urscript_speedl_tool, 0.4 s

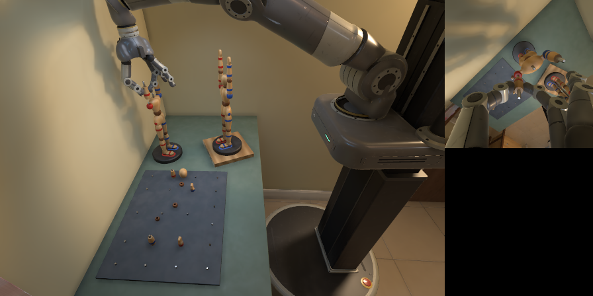R -293 338 772, 2 100 0, 75 -2 67, 14, tips 0 -20 175, 30 101 174, 0 17 177, -30 95 176. Base. Camera 692, -2 63 78, 100 4 0

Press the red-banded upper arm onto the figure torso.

speedl(in_tool([0.001, 0.000, 0.008, 0.00, 0.00, 0.00]), a=5)
rq_move(255)
set_thumb([0.000, 0.000, 0.000])
set_index([0.000, 0.000, 0.000])
set_middle([0.000, 0.000, 0.000])
set_ring([0.000, 0.000, 0.000])
set_base([0.000, 0.000, 0.000])
